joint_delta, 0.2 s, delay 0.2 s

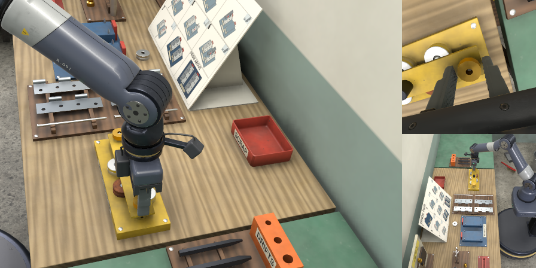R joints 34 50 68 0 62 -30, 512 -301 64, 0 0 -100, -5 -100 0, 37. Torso joints 464. Base. Camera 367 -879 719, 30 71 -64, 95 -31 10

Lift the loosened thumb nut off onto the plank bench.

R500499501501498988463 B500500500
